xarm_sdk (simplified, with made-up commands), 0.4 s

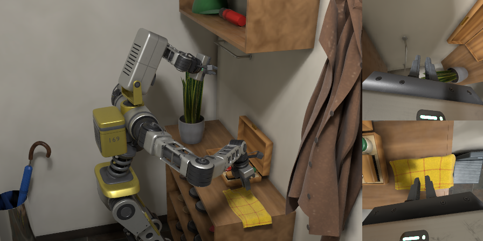R 426 -340 103, 28 3 -96, 5 -100 -1, 14. L 423 -11 522, 86 36 -36, -38 -1 -92, 14. Base. Camera -353 -1560 1054, 34 85 -41, 93 -37 -1
right.set_servo_cartesian([425.9, -339.6, 102.8, -179.1, -16.1, 2.6])
right.set_gripper_position(108)
left.set_servo_cartesian([422.7, -10.7, 521.7, -111.2, 7.3, -69.9])
left.set_gripper_position(107)
base.move(0.0, 0.0, 0.0)

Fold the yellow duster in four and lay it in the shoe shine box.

right.set_servo_cartesian([433.2, -327.9, 104.3, -180.0, -11.1, -6.7])
left.set_servo_cartesian([428.7, 11.7, 568.0, -105.7, 8.4, -64.4])
